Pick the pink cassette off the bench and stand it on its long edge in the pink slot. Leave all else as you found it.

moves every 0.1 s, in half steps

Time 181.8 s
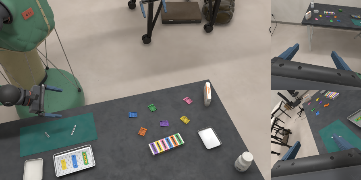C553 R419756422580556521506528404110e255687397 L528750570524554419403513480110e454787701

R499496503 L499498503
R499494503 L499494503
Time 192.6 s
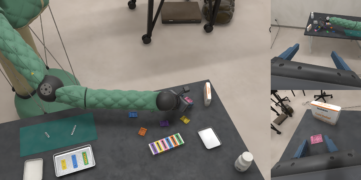C553 R564784447558565549565500424056e406741432 L528707570523554419403512480110e454744702

R497496499500500500475
hold
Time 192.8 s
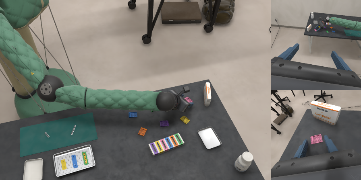C553 R564784447558565549565500424044e406740432 L528707570523554419403512480110e454744702

R497498499
hold
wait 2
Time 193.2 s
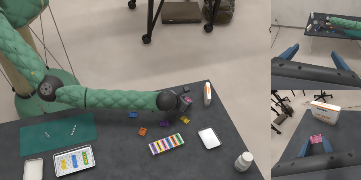C553 R564784447558565549565500424039e406740432 L528707570523554419403513480110e454744702

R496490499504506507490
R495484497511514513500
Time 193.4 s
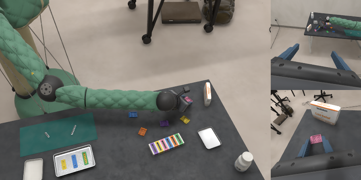C553 R564784447558565549564502423039e406740432 L528707570523554419403512480110e454744702

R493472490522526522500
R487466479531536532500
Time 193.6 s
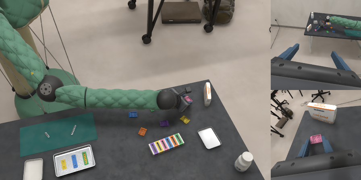C553 R564783447557566549559509420039e406739431 L528707570523554419403512480110e454744702

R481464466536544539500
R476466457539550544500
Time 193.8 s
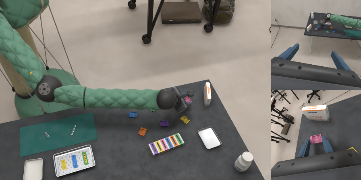C553 R562778443555568549539530413040e405736428 L528707570523554419403512480110e454744702

R472468450539552544500
R471472448537554545500
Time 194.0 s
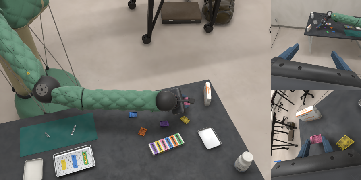C553 R560775438553570548516548414039e404734425 L528707570523554419403513480110e454744702

R470478445537554545500
R469478443537556545500
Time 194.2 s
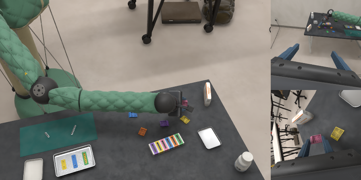C553 R558774434551572547497557418039e403732423 L528707570523554419403513480110e454744702

R466478439537558545500
R466482439534556542500
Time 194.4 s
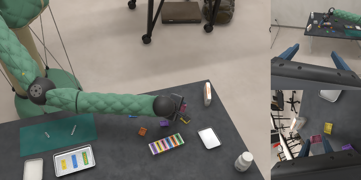C553 R554771426548574547463566434039e401729420 L528707570523554419403512480110e454744702

R466486439532558542500
R465486438532558542500
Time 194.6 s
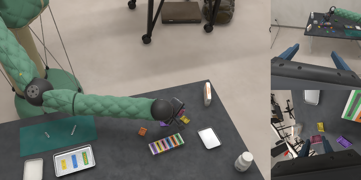C553 R551770419547576546441565452039e399728417 L528707570523554419403513480110e454744702

R465488438532560542500
R465490438532562542500
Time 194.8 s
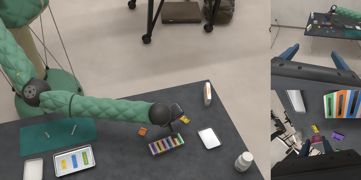C553 R547769412544578545423559475039e398725415 L528707570523554419403512480110e454744702

R464492440530562541500
R464494440528562541500e514486504
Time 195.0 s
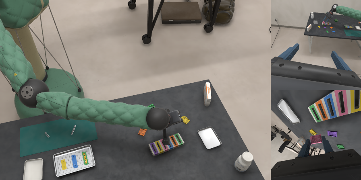C553 R544768406543579544412547501039e396723413 L528707570523554419403512480110e454744702

R467496443528562541500
R468498445527562540500
